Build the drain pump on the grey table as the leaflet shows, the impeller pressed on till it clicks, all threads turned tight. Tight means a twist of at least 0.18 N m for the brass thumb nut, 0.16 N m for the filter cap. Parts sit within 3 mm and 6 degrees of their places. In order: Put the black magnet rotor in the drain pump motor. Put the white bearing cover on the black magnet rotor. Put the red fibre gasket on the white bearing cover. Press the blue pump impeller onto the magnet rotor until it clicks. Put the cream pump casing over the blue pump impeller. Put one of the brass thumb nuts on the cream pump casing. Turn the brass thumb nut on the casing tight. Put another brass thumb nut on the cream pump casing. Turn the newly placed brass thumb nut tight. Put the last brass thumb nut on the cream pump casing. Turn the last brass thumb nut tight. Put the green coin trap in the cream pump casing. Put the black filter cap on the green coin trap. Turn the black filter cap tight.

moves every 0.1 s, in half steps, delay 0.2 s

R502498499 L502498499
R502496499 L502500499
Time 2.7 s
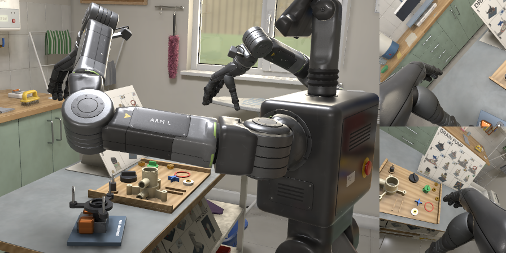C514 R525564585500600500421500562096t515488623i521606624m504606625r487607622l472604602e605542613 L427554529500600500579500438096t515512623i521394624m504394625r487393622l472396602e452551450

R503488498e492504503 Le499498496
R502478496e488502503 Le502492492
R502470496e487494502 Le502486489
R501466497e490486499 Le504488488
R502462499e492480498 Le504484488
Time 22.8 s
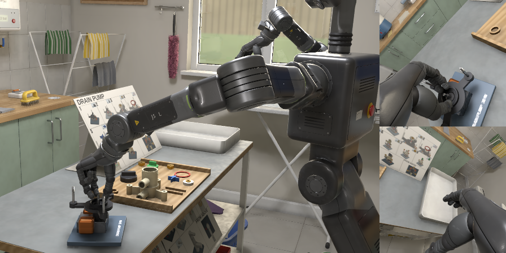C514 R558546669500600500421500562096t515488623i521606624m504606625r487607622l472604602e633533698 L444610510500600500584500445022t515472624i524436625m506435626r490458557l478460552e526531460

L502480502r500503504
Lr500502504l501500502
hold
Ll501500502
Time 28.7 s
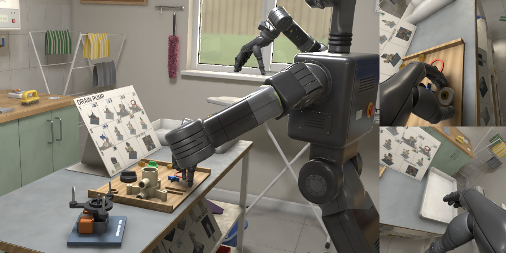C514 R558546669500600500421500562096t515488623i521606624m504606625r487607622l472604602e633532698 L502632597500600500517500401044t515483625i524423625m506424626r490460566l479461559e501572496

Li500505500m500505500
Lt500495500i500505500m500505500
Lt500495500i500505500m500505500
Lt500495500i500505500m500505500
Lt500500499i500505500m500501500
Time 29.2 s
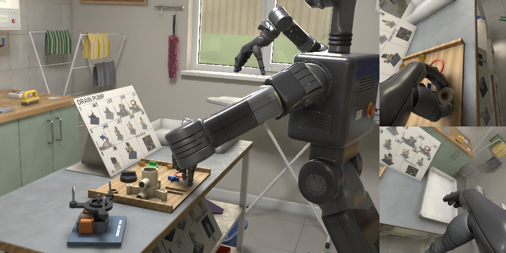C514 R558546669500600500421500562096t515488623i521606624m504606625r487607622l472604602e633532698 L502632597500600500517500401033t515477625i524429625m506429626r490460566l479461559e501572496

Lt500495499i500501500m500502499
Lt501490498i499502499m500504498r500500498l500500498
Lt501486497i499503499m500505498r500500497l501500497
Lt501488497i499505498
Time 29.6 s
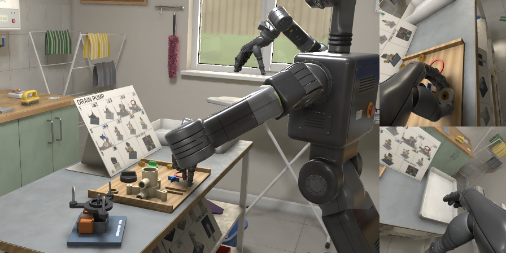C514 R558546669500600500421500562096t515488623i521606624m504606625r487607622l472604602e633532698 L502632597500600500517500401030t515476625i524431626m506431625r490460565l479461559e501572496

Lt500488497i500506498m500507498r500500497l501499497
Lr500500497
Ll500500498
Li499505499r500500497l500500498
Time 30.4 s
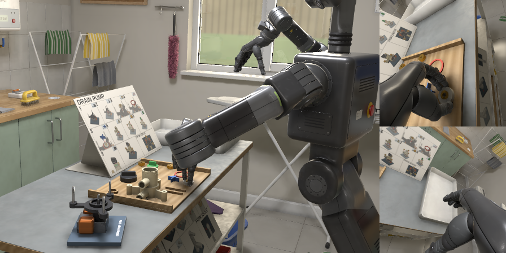C514 R558546669500600500421500562096t515488623i521606624m504606625r487607622l472604602e633532698 L502632597500600500517500401028t515475624i524432625m507431625r491459557l479459552e501572496

L500476500r499499499l500499499
L500456498
L499438496
L492424487500496500500r500499499
L482412471500492500500
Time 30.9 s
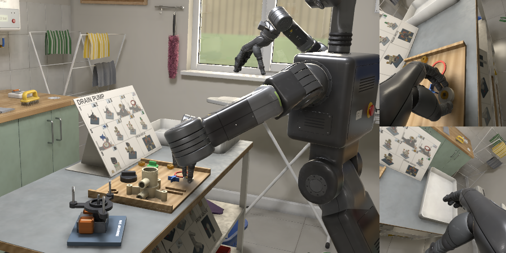C514 R558546669500600500421500562096t515488623i521606624m504606625r487607622l472604602e633532698 L502625597500600500517500401028t515475624i524432625m507431625r490458557l478458551e500569495

L469414449500486500500
L454432428500482500500
L444454415500480500500t501487497i499506499r500499500
L439472406500478500500
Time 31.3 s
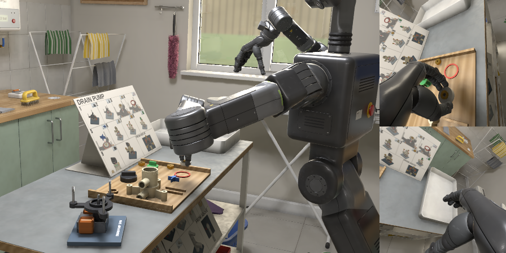C514 R558546670500600500421500562096t515488623i521606624m504606625r487607622l472604602e633532698 L497610590500600500524500403028t515475624i524432625m507431625r490458556l478458551e501558485

L438482404498474500500t501489498
L436484403498472500500t500491498i499504499m500506498
L435484405500472500500
L437484406500472500500
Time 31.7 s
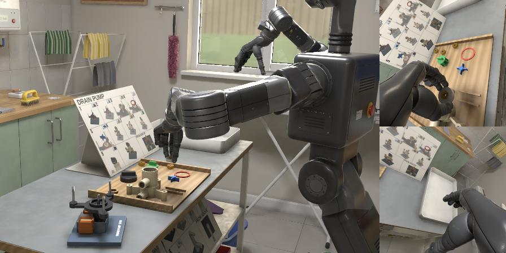C514 R558546669500600500421500562096t515488623i521606624m504606625r487607622l472604602e633532698 L485605571500600500540500408028t516475624i524432625m506431625r490457556l478458551e511545471

L436484403500470500500
L436484403500470500500e545458468
L437486406498470500500e540466474
L437484406500470500500e536476479
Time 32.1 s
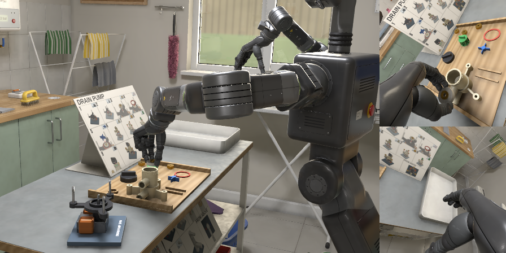C514 R558546669500600500421500562096t515488623i521606624m504606625r487607622l472604602e633533698 L472602551500600500557500418029t516475624i523432625m507431625r490457556l478458551e521534463

L437484406500472500500e528476486
L435482405500474500500
L439486410498478500500
L442484414498480502500
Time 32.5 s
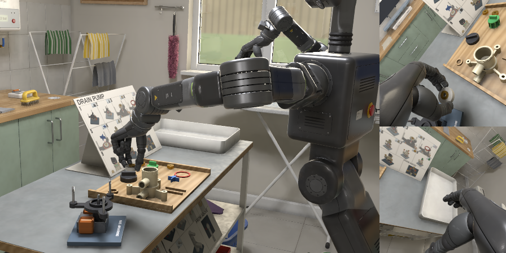C514 R558546669500600500421500562096t515488623i521606624m504606625r487607622l472604602e633533698 L459599532500600501573500431029t516475624i523432625m507431625r490457556l478458551e527529459

L450492426498482502500
L457500435500486500500
L470516455500490500500
L483532475500492500500
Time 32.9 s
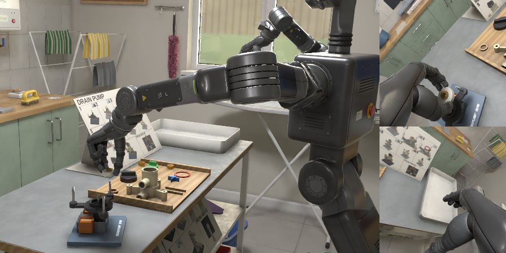C514 R558546669500600500421500562096t515488623i521606624m504606625r487607622l472604602e633533698 L446597513500600500582500443029t516475624i523432625m507431625r490457556l478458551e529528459

L495540491t500490498
L500534500
L502522502
hold
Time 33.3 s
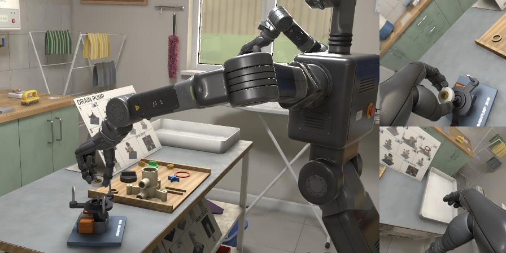C514 R558546669500600500421500562096t515488623i521606624m504606625r487607622l472604602e633533698 L444604509500600500584500446028t516475624i523432625m507431625r490457556l478458551e527530459

hold
hold
hold
hold
L499498504
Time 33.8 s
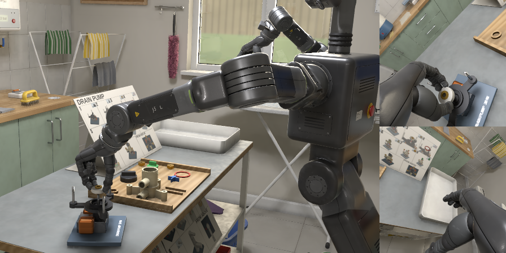C514 R558546669500600500421500562096t515488623i521606624m504606625r487607622l472604602e633533698 L444606510500600500584500445029t516475624i523432625m507431625r490457556l478458551e527530459

hold
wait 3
L504498503
L504502501
L504506501
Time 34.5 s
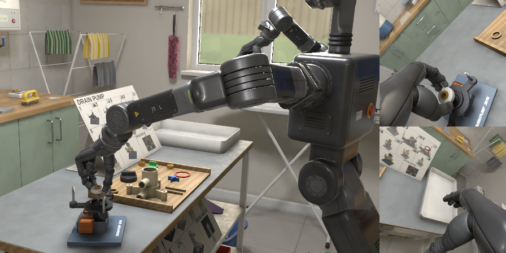C514 R558546669500600500421500562096t515488623i521606624m504606625r487607622l472604602e633533698 L444606510500600500584500445029t516475624i523432625m507431625r490457556l478458551e527530460

L502508500
L500508502
L500508502
L502508502
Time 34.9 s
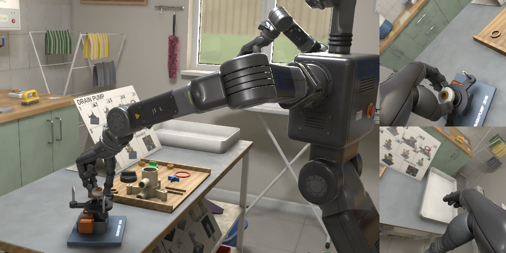C514 R558546669500600500421500562096t515488623i521606624m504606625r487607622l472604602e633533698 L444608510500600500584500445029t516475624i523432625m507431625r490457556l478458551e526530460

L502508502
L502508502
L502510502
L502510502
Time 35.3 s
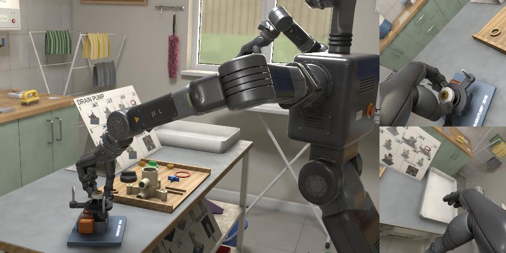C514 R558546669500600500421500562096t515488623i521606624m504606625r487607622l472604602e633533698 L444610510500600500584500445029t516475624i523432625m507431625r490457556l478458551e526531460

L500508502
L500508502
L502508502
L502508502
